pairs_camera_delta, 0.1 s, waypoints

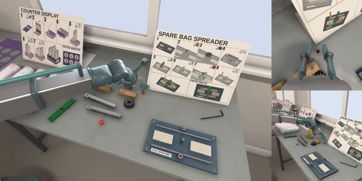R 39 -30 769, 47 17 87, 68 56 -47, 34. Base. Camera 617, 2 -66 -75

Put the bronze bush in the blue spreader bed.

position x=-1 y=+16 z=+12 | base forward=+0 left=+0 turn_left=+0.0
